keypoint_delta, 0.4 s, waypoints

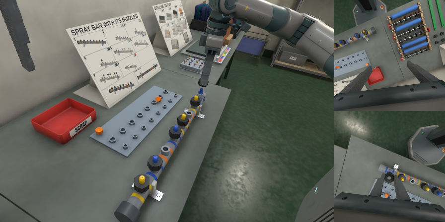R 172 326 625, 0 100 0, -21 0 -98, 33. L -257 151 239, 0 100 0, -63 0 -78, 128. Base. Camera 470, 6 61 79, 99 -10 0

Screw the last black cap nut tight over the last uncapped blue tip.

R500528500497500489502500509 B500500500
